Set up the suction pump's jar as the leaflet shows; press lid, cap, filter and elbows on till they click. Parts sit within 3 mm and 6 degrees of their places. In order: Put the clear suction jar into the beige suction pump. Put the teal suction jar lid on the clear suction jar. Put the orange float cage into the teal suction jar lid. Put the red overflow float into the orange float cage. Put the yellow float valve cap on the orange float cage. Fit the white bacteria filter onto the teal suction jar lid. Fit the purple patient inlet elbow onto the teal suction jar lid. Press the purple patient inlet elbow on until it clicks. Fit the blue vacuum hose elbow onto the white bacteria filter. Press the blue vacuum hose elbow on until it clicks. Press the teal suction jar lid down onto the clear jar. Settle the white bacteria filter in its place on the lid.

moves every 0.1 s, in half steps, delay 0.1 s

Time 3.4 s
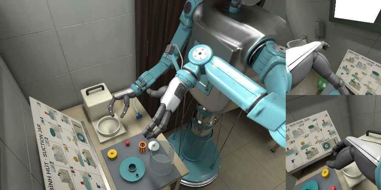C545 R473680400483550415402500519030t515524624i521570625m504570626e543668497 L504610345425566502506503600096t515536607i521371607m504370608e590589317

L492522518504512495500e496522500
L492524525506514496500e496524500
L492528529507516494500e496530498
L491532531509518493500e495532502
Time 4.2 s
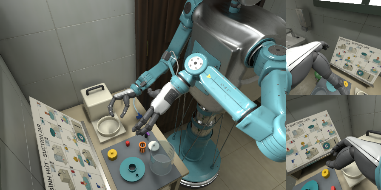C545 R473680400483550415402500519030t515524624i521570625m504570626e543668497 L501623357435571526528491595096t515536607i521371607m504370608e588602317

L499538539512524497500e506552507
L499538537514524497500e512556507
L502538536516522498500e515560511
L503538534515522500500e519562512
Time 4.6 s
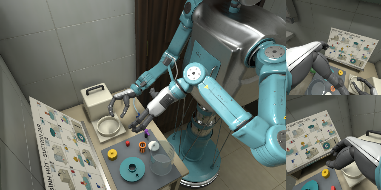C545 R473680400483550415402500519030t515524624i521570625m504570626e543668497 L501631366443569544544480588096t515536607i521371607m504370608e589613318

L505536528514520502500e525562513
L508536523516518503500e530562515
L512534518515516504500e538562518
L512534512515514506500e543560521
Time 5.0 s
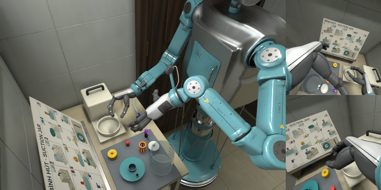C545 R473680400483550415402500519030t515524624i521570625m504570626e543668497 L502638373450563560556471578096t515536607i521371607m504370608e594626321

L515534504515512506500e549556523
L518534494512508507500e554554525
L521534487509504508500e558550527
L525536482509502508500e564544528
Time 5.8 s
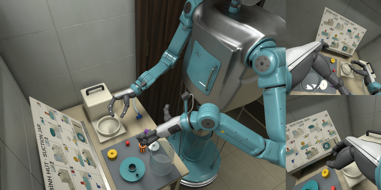C545 R473680400483550415402500519030t515524624i521570625m504570626e543668498 L512653367449548571566469569096t515536607i521371607m504370608e618646332

L546540454496492505500e575512532
L549538451491490505500e574504531
L552538450489490504500e572496531
L554536451488490502500e568490529
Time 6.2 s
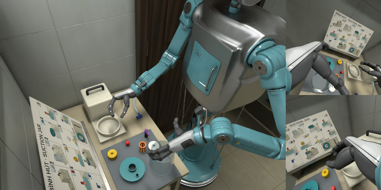C545 R473680400483550415402500519030t515524624i521570625m504570626e543668498 L522661357442549566562475574096t515536607i521371607m504370608e635649339

L556532450487492499500e564486529
L558530451486492498500
L559526454484492497500
L558524455482492497500
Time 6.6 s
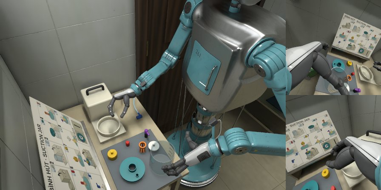C545 R473680400483550415402500519030t515524624i521570625m504570626e543668498 L534668346439555557558482580096t515536607i521371607m504370608e649645345

L557520459483494495500
L553516462485496496500
L550510465485496496500
L544508469485496496500
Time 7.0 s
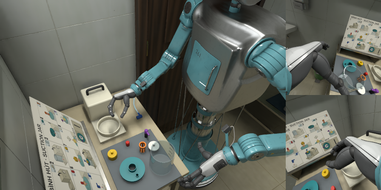C545 R473680400483550415402500519030t515524624i521570625m504570626e543668498 L546672337438563547554491584096t515536607i521371607m504370608e660639349

L540506473486498496500
L536506476489498495500
L530504480491498496500
L523502486493498497500
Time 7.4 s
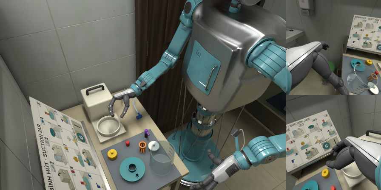C545 R473680400483550415402500519030t515524624i521570625m504570626e543668498 L555674331440569539552497585096t515536607i521371607m504370608e666634352

L515502489493500497500
L509500493
L504500495498500499500
hold
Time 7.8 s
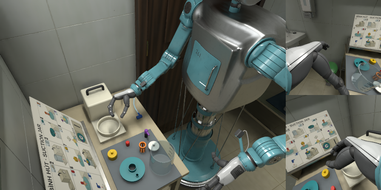C545 R473680400483550415402500519030t515524624i521570625m504570626e543668498 L558674329441572536552500585096t515536607i521371607m504370608e668631353

hold
hold
B499500496
B495502485
B491505470
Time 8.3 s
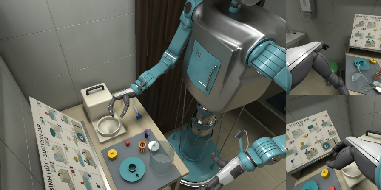C545 R473680401482550415402500520030t515524624i521570625m504570626e543668498 L557674329441572537553500585096t515536607i521371607m504370608e668631353

B487507456
B483508445
B480509436
R502500501 B480510432
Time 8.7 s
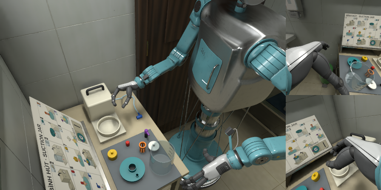C545 R474680419470550419406500534030t515524624i521570625m504570626e556668504 L547674336447572545565500576096t515536607i521371607m504370608e661631344

L502500500 B480510433
B481510437
B483509444
B487506455
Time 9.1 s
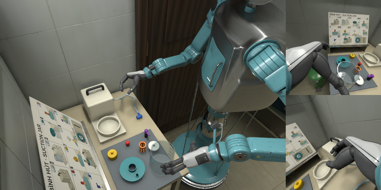C545 R481680444454550426415500553030t515524624i521570625m504570626e578668510 L535674348457572555579500561096t515536607i521371607m504370608e648631333

B491504469
B496502485
hold
hold
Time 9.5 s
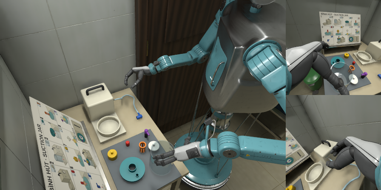C545 R485680454448550430420500560030t515524624i521570625m504570626e590668512 L531674353462572558584500555096t515536607i521371607m504370608e641631328

hold
hold
hold
R500506500 L500506500e502514508
R500518500e500518500 L500518500e505538520
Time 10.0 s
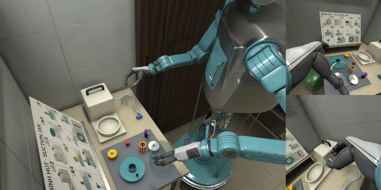C545 R485680453449550430420500559030t515524624i521570625m504570626e589668512 L531674353462572558583500555096t515536607i521371607m504370608e641631328

R500532500e498532500 L500530500e505558526
R500538500e490538512 L498538500e503564528
R500538500e485536521 L498536500e503562526
R500530500e489530514 L500530500e503552524
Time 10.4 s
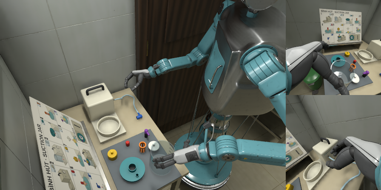C545 R485686453449550430420500559030t515524624i521570625m504570626e589674513 L531680353462572558583500555096t515536607i521371607m504370608e642642333

R500516500e494520504 L502518500e503538522
R500504500 Le501520514
L500500500
hold
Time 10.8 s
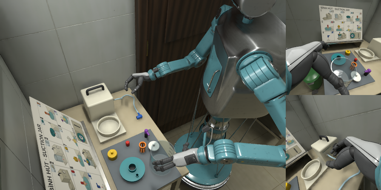C545 R485690453449550430420500559030t515524624i521570625m504570626e587678515 L531684353462572558583500555096t515536607i521371607m504370608e643650337

hold
L496518508t501497502i500502502m500503503
L491534514t501495504i500505504m500505504
L487542518i500505504m500505504
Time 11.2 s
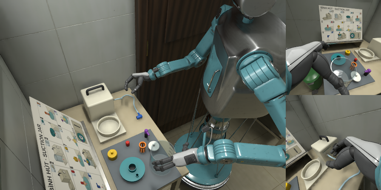C545 R485690453449550430420500559030t515524624i521570625m504570626e587678515 L530686353462572558583500555096t515536607i521371607m504370609e642651338

L487544520500502500500t500497503i500505504m500505504
L485538523t499498503i500504504m500505504
L485532525t500498502i500504503m500504504
L485528523t500497502i500505504m500505504
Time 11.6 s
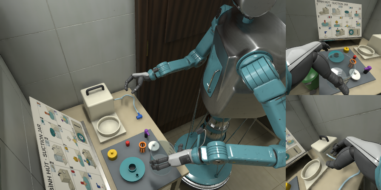C545 R485690453449550430420500559030t515524624i521570625m504570626e587678515 L527694358462572558584500554096t515531612i521377613m504377614e639657341

L487524520t500497502i500505504m500505504
L492516512t500497502i500504503m500505504
Lt500497502i500505504m500505504
Lt500497502i500506504m500506504
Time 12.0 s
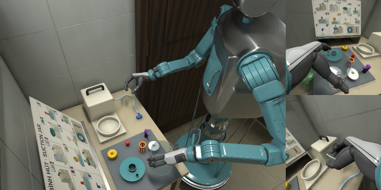C545 R485690453449550430420500559030t515524624i521570625m504570626e587678515 L525699362462572558584500554096t515527614i521382617m504382619e636662345

Lt500496502i500506503m500506503
Lt500496502i500508504m500506503
Lt500496502i500505503m500506503
Lt500496502i500499500m500505502
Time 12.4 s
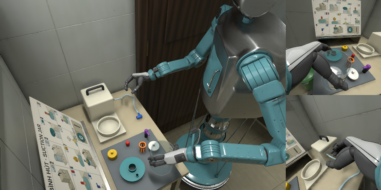C545 R485690453449550430420500559030t515524624i521570625m504570626e587678515 L525699362462572558584500554096t515523617i521389621m504389623e636662345

Lt500499501i500499499m500505501
Lt500502499i500500499m500505500
Lm500506500
Lm500506500
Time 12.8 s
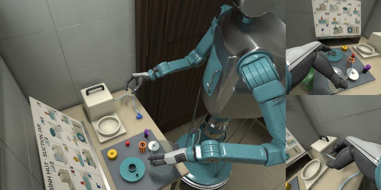C545 R485690453449550430420500559030t515524624i521570625m504570626e587678515 L525699362462572558584500554096t515522618i521389622m504396625e636662345

Lm500506500
Lt500489504i499511504m500504501
Lt500478507i499519506m500507501
Lt500468507i499525506m500511501
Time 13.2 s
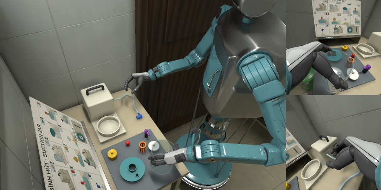C545 R485690453449550430420500559030t515524624i521570625m504570626e587678515 L525699362462572558584500554096t516520618i522392623m504399625e636662345

Lt499472506m500513501
Lm500514500
Li499524505
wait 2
L500480498
L500454498t497474504m500515500
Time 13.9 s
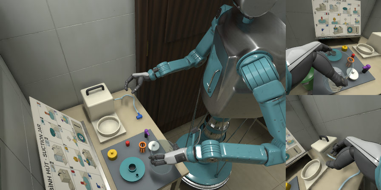C545 R485690453449550430420500559030t515524624i521570625m504570626e587678515 L525699362462572558584500554096t517517620i522394624m504398625e637661345

L498430500
L494422504
L473434521
L447454540t499476504
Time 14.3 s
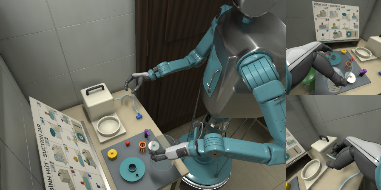C545 R485690453449550430420500559030t515524624i521570625m504570626e587678515 L525687362462572558584500554096t515516620i522394624m504398625e636660342

L428476553
L420490559
L418498563
L418500563
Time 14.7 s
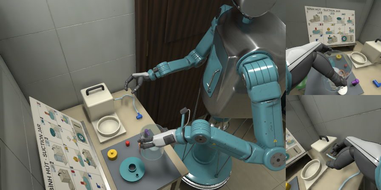C545 R485690453449550431420500560030t515524624i521570625m504570626e587678515 L511681372462572558584500554096t515516620i522394624m504398625e618669344

L418498563
L418498563
L418498563
L418498563t500477504i498523505m501517501
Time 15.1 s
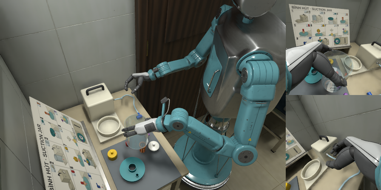C545 R485690453449550431420500560030t515524624i521570625m504570626e587678515 L493681386462572558584500554096t515516620i522394624m504398625e597675353

L418498563
L418498561
L418500561
L420502561e428482551
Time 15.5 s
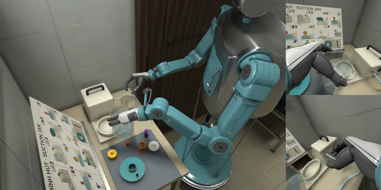C545 R485690453449550431420500560030t515524624i521570625m504570626e587678515 L475681400463572558584500554096t515516620i521393624m504398626e579676365

L432510552e439476528
L445518540e453478516
L461524527e471484515
L473522521t498478504e480488507
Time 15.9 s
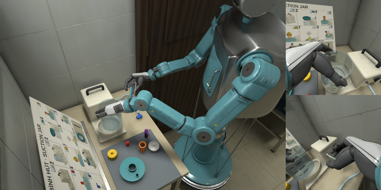C545 R485690453449550430420500559030t515524624i521570625m504570626e587678515 L460683411463572558584500554096t516516620i521393624m504398626e565671372

L486514510e486490497
L494506502e492494490
Le496498492
hold
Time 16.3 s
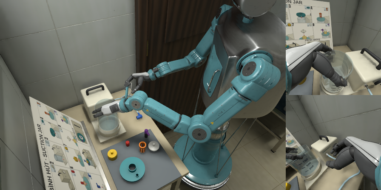C545 R485690453449550430420500559030t515524624i521570625m504570626e587678515 L456686414462572558584500554096t515516620i521393624m504398626e562669373

hold
hold
hold
L500508494502500502500
L500516488504500502500
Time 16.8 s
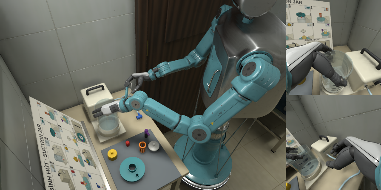C545 R485690453449550430420500559030t515524624i521570625m504570626e587678515 L456686414462572558584500554096t515516620i521393624m504398626e562669372

L500528490
L500538496
L500540502
L500534502t498479504
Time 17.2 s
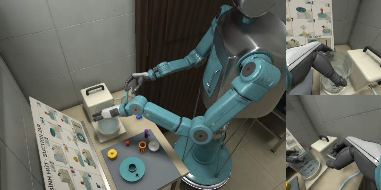C545 R485690453449550430420500559030t515524624i521570625m504570626e587678515 L456692412462570560584500554096t515516620i521393624m504398626e563670372

L500520500
hold
hold
Lt498484504i499518505m501513501
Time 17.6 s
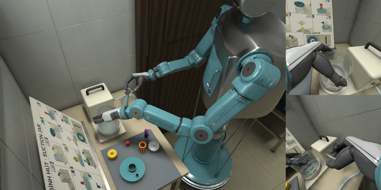C545 R485690453449550430420500559030t515524624i521570625m504570626e587678515 L456696413461570560584500554096t515517620i522393624m504398626e564671373

L500502500t499495502i500506502m500504501
Lt500501500i499500500m500499500
Lt500500499i499500499m500499500
Lt500501499i499500500m500499500
Lt500501499i500499499m500498500
Lt499504498i500494496m500493497
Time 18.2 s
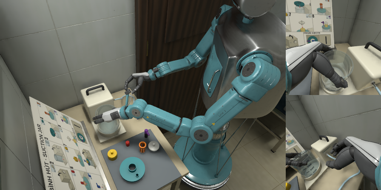C545 R485690453449550430420500559030t515524624i521570625m504570626e587678515 L456696413462571560584500554096t516519619i521391623m504396626e564671373

L500500500t499506496i500493495m500489494
Lt498505497i500495497
Lt500502499
L502496498t501502499i500497498m500495497
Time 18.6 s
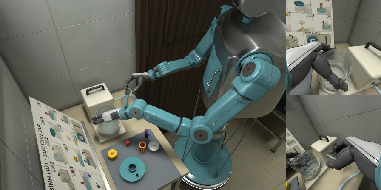C545 R485690453449550430420500559030t515524624i521570625m504570626e587678515 L456696413462571560584500554096t514525616i522384618m504386621e564671373

L509484486t501503498i500495496m500494496
L519470471t501502498
L528460455496502498500
L534460443490508494500
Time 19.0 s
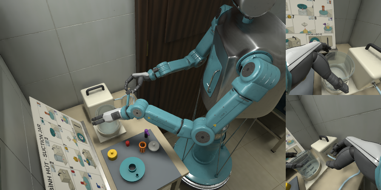C545 R485690453449550430420500559030t515524624i521570625m504570626e587678515 L458693409462571559584500554096t515528614i522380615m504380617e566671370

L540472435482514491500e513478421
L542488430478518489500t500497502i500502502m500503502e513470417
L542502430474520487500t500491506i499508506m500509506
R500500500 L542510432472520487500t500488507i500512508m500512508
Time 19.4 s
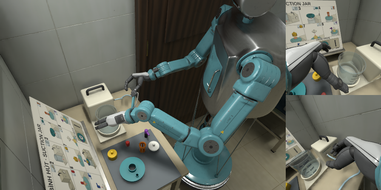C545 R485690453449550430420500559030t515524624i521570625m504570626e587678515 L467687396471579553588501547096t515527614i522379615m504379617e569667355

L540518435472520489500t500490506i500514508m500512507
L538524435472520491500i500514506m500513504
L538530437472520491500t500497502i500514504m500513502
L538536439472518491500t500494502i500511501m500511500
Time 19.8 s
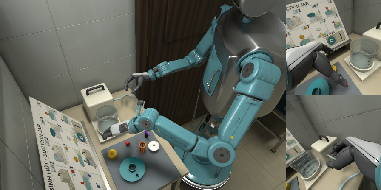C545 R485690453449550430420500559030t515524624i521570625m504570626e587678515 L476691381484591538594503533096t515515622i521394624m504394625e573661341

L536538439470518491500t500489502i500510500m500512500
L536540439470520493500t500488502i500510500m500512500
L536540439472520493500t500490501i500511500m500512500
L536540441472518493500t500489500i500510500m500506500
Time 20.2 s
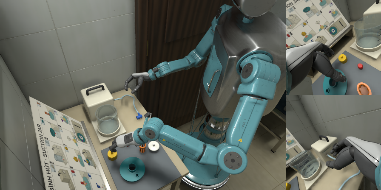C545 R485690453449550430420500559030t515524624i521570625m504570626e587678515 L484700367494598519598503519081t515505624i521409626m504409625e578656333

L530532451476514493500t500488500i500503500m500505500
L523522463482512495500t500489500i500503500m500504500
L513514480t500498500i500503500m500503500
L504506492496502498500t500489500i500511499m500506499
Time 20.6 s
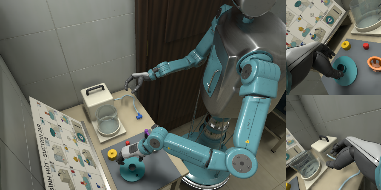C545 R485690453449550430420500559030t515524624i521570625m504570626e587678515 L491707355500600502600500507060t515492624i521417626m504417625e582652328

Lt500497500i500501500m500501500
Lt500490499i500505499m500503499
Lt500501500i500495500m500498500
hold
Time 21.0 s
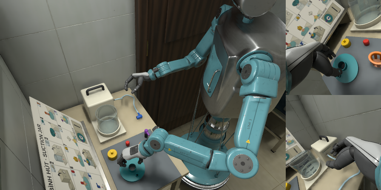C545 R485690453449550430420500559030t515524624i521570625m504570626e587678515 L491707354500600500600500506048t515485624i521423625m504421625e583652327

hold
L500516502t500502500
L500532502
L500540500
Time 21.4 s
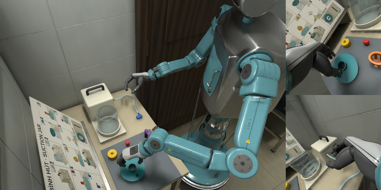C545 R485690453449550430420500559030t515524624i521570625m504570626e587678515 L491708354500600500600500506052t515487625i521419625m504420625e583652328

L500540500500500502500t500497500i500503500m500502500
L502538500t500495500i500505500m500504500
L502532502t500495500i500505500m500504500
L500518500t500495500i500505500m500504500
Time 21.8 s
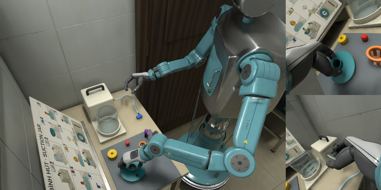C545 R485690453449550430420500559030t515524624i521570625m504570626e587678515 L491717354500600500600500506048t515485625i521421625m504421625e583656330

Lt500496500i500505500m500504500
Lt500496500i500505500m500504500
Lt500495500i500505500m500504501
Lt500495500i500505500m500504501
